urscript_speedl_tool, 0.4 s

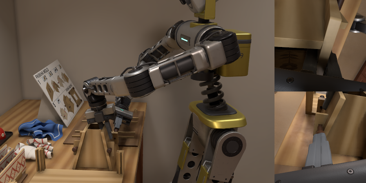R -85 550 1384, -8 25 -96, -93 -36 -1, 0. L -114 539 1265, 26 97 -3, 96 -26 -8, 11. Base. Camera 1388, 0 27 96, 100 0 0

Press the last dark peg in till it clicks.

speedl(in_tool([0.004, 0.001, 0.036, 0.00, 0.00, 0.00]), a=5) # right
rq_move(254) # right
speedl(in_tool([0.000, 0.000, 0.000, 0.00, 0.00, 0.00]), a=5) # left
rq_move(255) # left
set_base([0.000, 0.000, 0.000])
